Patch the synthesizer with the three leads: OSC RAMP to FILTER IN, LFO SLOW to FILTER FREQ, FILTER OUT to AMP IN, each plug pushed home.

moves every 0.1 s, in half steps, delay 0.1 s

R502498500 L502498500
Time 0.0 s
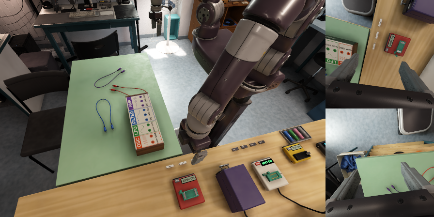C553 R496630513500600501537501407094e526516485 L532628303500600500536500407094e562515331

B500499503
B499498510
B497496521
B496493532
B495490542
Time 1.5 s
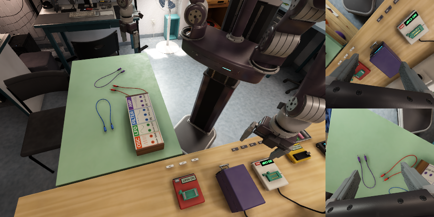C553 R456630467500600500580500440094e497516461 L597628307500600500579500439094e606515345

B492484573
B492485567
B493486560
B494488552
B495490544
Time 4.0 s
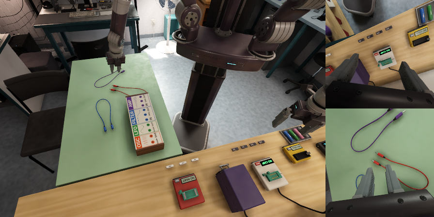C553 R436656435474596512586517549028e480537433 L633628326500600500595500470094e630515368

R475552512527450512500
R475554514529448513500
R477558514529450511500
R479560510527456510500e508578499 Le500500498
R483558509521468508500e498570496 Le500500496
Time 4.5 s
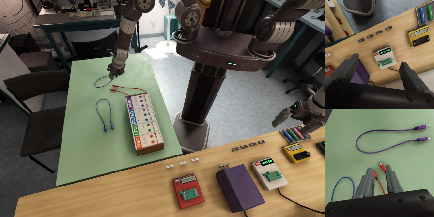C553 R430672438459589520553506584028e486557433 L633628326500600500595500470094e630515368

R490550505514480505500e494556497 Le500498496
R496536502506490504500e492538497
R498524502e494524497 Le500502498
Re496510500
hold
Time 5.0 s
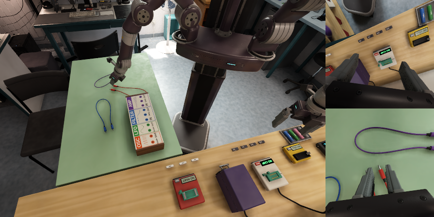C553 R428683439453586521542500591028e484570432 L633628326500600500595500470094e630514367

R502498500500500500500
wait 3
R502498502
hold
R504496504
hold
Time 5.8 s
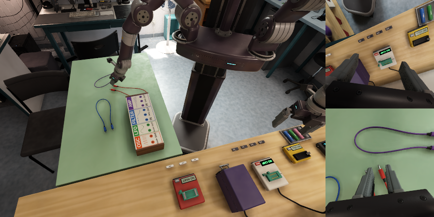C553 R428683438453586522542500591028e483570432 L633628326500600500595500470094e630514367

hold
hold
R504504500500490500500
R506510499500482500500
R508516499500474502500e513514515
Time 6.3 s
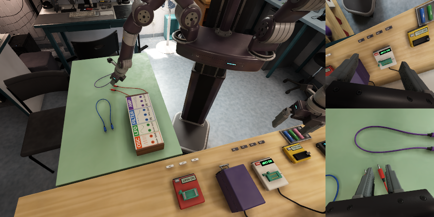C553 R429683439453586519538500593028e484570433 L633628326500600500595500470094e630514367

R508518499500472502500
R508522499500478500500
R506522499500488500500e501520508
R504518500e496516504 Le500502500
R500510500e494508501
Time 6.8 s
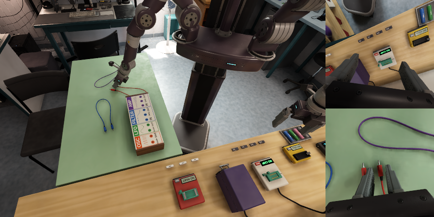C553 R430690438450586511521500598028e486576436 L633628326500600499595500470094e630515367

R500504500e494502501
hold
hold
R502498502498500500471
hold
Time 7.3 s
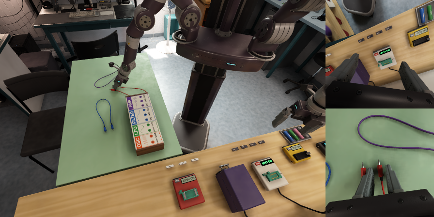C553 R430690438450586511521500598011e486576436 L633628326500600500595500470094e630514367

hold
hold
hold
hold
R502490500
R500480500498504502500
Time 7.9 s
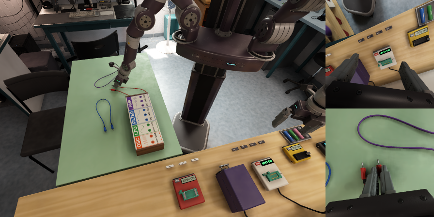C553 R430690438450586510521500598011e486576436 L633628326500600500595500470094e630515367

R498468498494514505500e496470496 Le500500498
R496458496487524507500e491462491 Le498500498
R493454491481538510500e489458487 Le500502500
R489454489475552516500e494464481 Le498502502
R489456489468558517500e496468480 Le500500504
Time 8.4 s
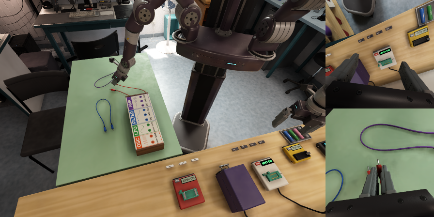C553 R429682437447584512537510592012e485568434 L633628326500600500595500470094e630515367

R487456489466558519500e505474484
R487456487466558521500e506476482 Le500500502
R489458487466558521500e506478482
R489458487464556521500e507478485 Le500500500
R489458487462554523500e505478486 Le500500502
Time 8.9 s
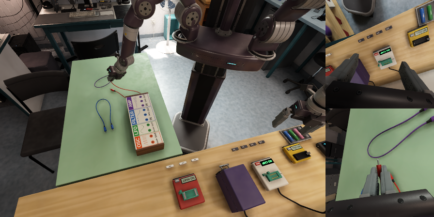C553 R425669433440578519575546547011e486560429 L633628326500600500595500470094e630515367

R489460487462554525500e511482487
R489458487460554525500e515484487
R489458489460552525500e509480489 Le500498500
R489458487458552526500e509482489
R489458487458552526500e507484489 Le500500502
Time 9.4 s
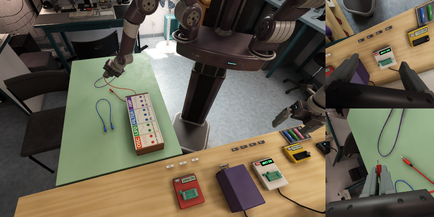C553 R422659429435572523573568494011e489555426 L633628326500600500595500470094e630515368

R489458487458550526500e509484489
R489460489457548528500e513488491
R489460487455546528500e515492493
R495462486455544528500e511486491 Le500500504
R502466478458538526500e513488487
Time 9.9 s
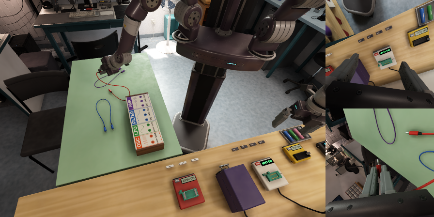C553 R419649425429565528539568438011e492552424 L633628326500600500595500470094e630515368

R522478460464524523500e518488481 Le498502502
R545490442468510517500e522488472 Le500504502
R569504424475494514500
R584514411479484510500
R591516401481478506500
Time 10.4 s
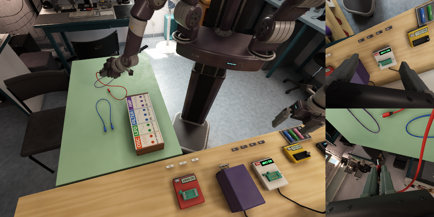C553 R427645412423560521515549414011e498549418 L633628326500600500595500470094e630516368

R593518402482474504500
R595520400480472504500e533510485 Le501494492
R595520402480472502500e524500428 Le501494494
R597522400480472500500
R597522398480472498500
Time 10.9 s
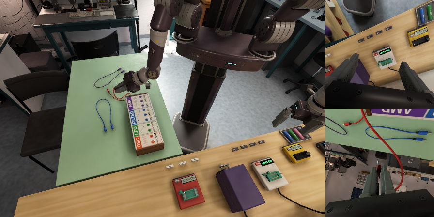C553 R451649386418557494531535412011e511551407 L633628326500600499595500470094e630515368

R599520400480472498500
R601518402480472496500
R601520402480474494500
R599520402481476492500
R597518402481478492500
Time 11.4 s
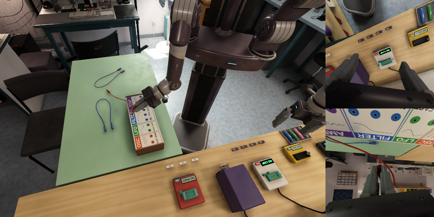C553 R480655357424554464552517416011e529558396 L633628326500600499595500470094e630515368

R592518406481480492500
R580522415483484492500
R562526429487488493500
R533530449493492493500
R507530464496494496500
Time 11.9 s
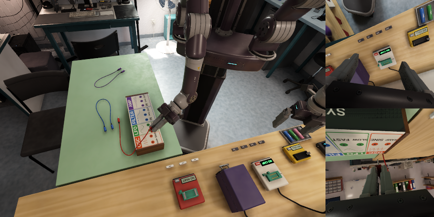C553 R500661335433551447563502422011e538568390 L633628326500600500595500470094e630515368

R494524481e492532501 Le500500500
R493514491e494522505
R494506499e496510502
Re498502500
hold
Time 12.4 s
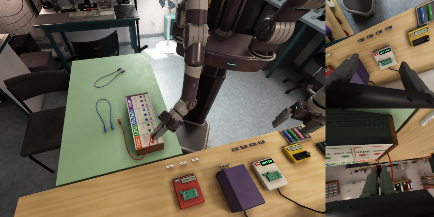C553 R499666331434552445564500423011e537573391 L633628326500600499595500470094e630515368

hold
hold
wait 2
R498500502
hold
hold
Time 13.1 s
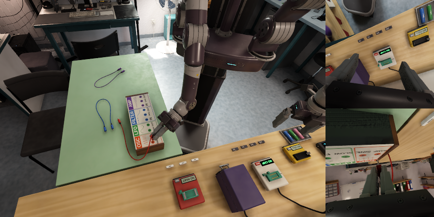C553 R499666331434552445564500424011e537573391 L633628326500600500595500470094e630515368

hold
R500504502
R502512500
R502514500
R500510502
R500508504
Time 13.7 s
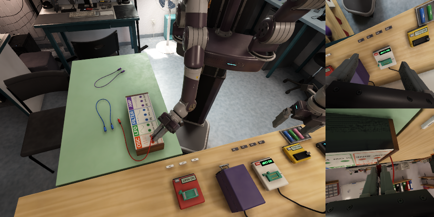C553 R499669330434552445564501423011e537576390 L633628326500600500595500470094e630515368

R500506504
hold
hold
hold
R500500502
R498496502
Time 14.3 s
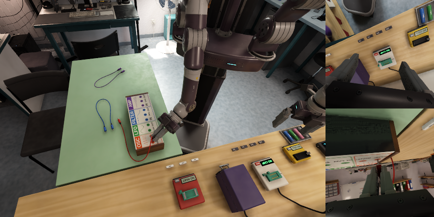C553 R499670330434551445564501423011e537576390 L633628326500600500595500470094e630515368

hold
R498498502
R498502502
R500504502
hold
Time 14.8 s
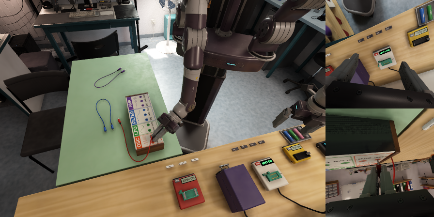C553 R499670330434552445564501424011e537576390 L633628326500600500595500470094e630515368

hold
R500500502
hold
hold
R500504502
R500510502e499514506 Le500500498
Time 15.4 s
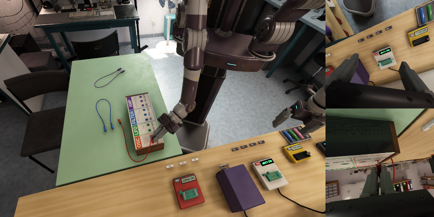C553 R499670330434551445564501423011e537577390 L633628326500600500595500470094e630515368

R500514504e499518510 Le500500496
R500516504e499518508
R500518504
R502522504
R502526504
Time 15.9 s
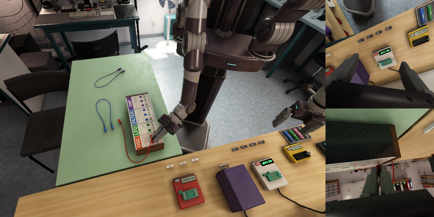C553 R499672330433550444564500423011e537580391 L633628326500600499595500470094e630515368

R500524502
hold
hold
hold
R500512502
R500506502504498494510
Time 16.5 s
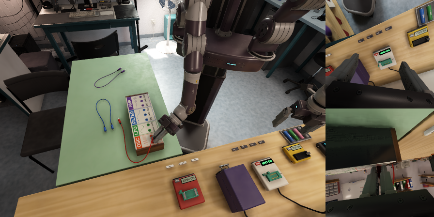C553 R499673330433549444564500423011e538582391 L633628326500600499595500470094e630515368

R500504502504498494508
R498504504502500496500
hold
hold
hold
R503498508
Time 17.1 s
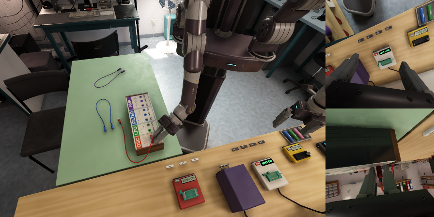C553 R500673330434551445564500424019e537581391 L633628326500600500595500470094e630515368

R509490515502500498500
R508474521508498501500
R504458526516496505500
R487442531529494509500e492422495 Le500498498
R467432533543490512509e481404488 Le500500498
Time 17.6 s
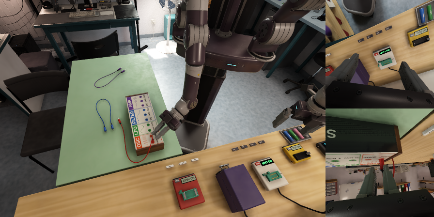C553 R501667335434554448566508426019e538574393 L633628326500600500595500470094e630515368

R447436538555486513500
R432448540563486511500
R422464543568484508500
R420482545568484502500
R420494547568484498500
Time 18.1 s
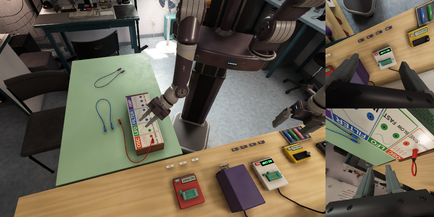C553 R483654346436572475574550456028e526549390 L633628326500600500595500470094e630515368

R424500548565482494500
R428502546559482487500
R430502546556482483500
R436504543550482480500
R440510539546482478500
